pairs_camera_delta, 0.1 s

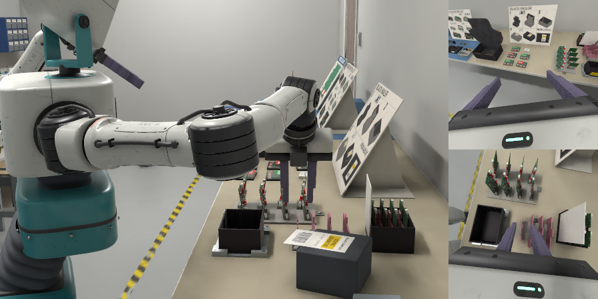R 155 96 1174, 8 75 65, 99 0 -12, 38. L -249 -193 1567, 78 54 33, 25 21 -94, 128. Base. Camera 474, -2 -97 -22

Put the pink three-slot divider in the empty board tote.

R: position x=+0 y=+26 z=+6 rotation rx=+0.0 ry=+0.1 rz=+0.1 grip=-18 | base forward=+0 left=+0 turn_left=+0.0
